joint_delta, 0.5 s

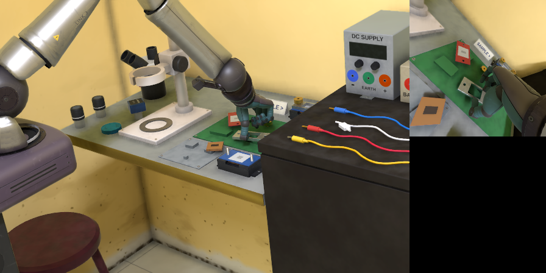R joints 18 58 -8 87 88 27 -112, 625 -165 17, 1 1 -100, 98 22 2, 28, tips 16 17 107, 16 77 108, 6 43 74, -10 40 66, -22 39 59. Torso joints 668. Camera -593 -1151 742, 66 63 -41, 64 -76 -13

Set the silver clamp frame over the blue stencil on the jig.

R505511507497514496482499t501502500i501498500m500500500r500500500l500500500
